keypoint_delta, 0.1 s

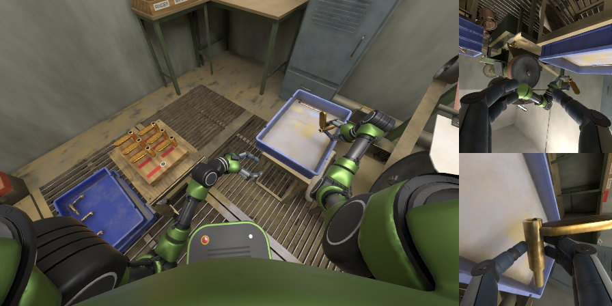R 524 632 546, -29 58 76, -21 -81 55, 21, tips 0 -20 145, 12 18 146, -12 18 146. L 118 592 298, 94 35 1, -2 3 100, 51, tips 0 35 146, 12 -34 146, -12 -34 147. Base. Head -4 58. Camera 1283, 0 85 53, 100 0 0

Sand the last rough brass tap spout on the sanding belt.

R500499499496487509503511492t500516494i500487495m500487495 L500500500499500504500500495t500500500i500500500m500500500 B500500500 E500500
